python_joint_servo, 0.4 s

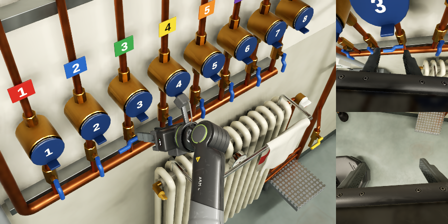R joints 40 24 75 -129 100 -48, 637 -247 944, 17 46 -87, 88 -47 -8, 110. L joints 11 134 82 88 -74 32, 434 668 1461, 41 70 -58, 67 -67 -33, 46. Torso joints 748. Camera -189 551 2283, 65 8 -76, 15 -99 2
right.servo_j([0.693, 0.422, 1.307, -2.245, 1.750, -0.846])
right.gripper.move(0.110)
left.servo_j([0.190, 2.331, 1.423, 1.531, -1.295, 0.554])
left.gripper.move(0.046)
torso.move(0.748)

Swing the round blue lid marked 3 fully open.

right.servo_j([0.694, 0.422, 1.306, -2.246, 1.749, -0.846])
left.servo_j([0.230, 2.316, 1.288, 1.688, -1.193, 0.573])
